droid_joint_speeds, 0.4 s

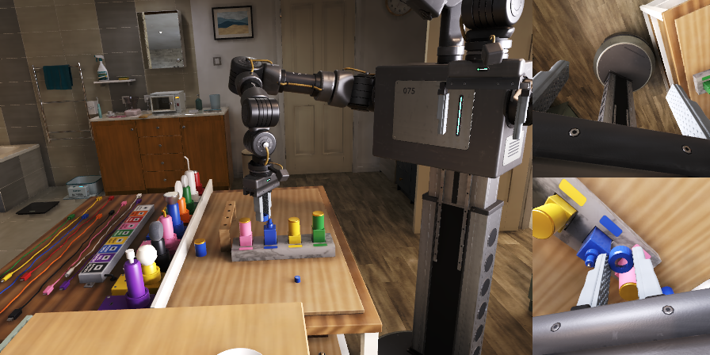R joints 106 38 -119 111 -68 5 56, 492 -279 152, 1 0 -100, 96 27 1, 26. L joints 152 32 -118 127 -65 46 -164, 380 220 432, 0 0 -100, 23 -97 0, 110. Torso joints 763. Base. Camera 1113 508 580, -60 -74 -30, -77 64 -5

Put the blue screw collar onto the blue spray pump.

[-0.01, 0.15, -0.02, 0.26, -0.03, -0.14, -0.08, 0.99, 0.00, 0.00, 0.00, 0.00, 0.00, 0.00, -0.01, 0.00, 0.000, 0.000, 0.000, 0.000]
